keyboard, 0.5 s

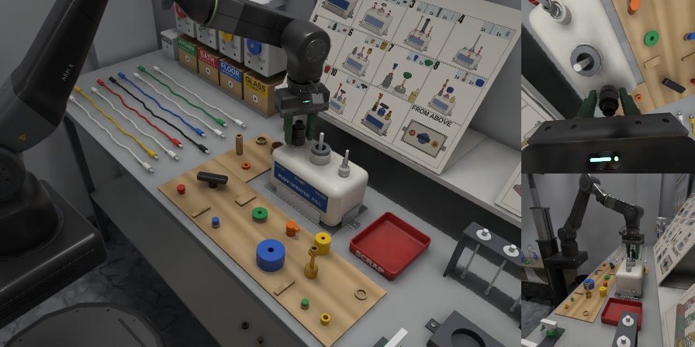R 94 583 825, 0 100 0, -95 0 -31, 42. Base. Camera 1510, 1 65 76, 100 -1 0

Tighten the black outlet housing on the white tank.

> q12 x7
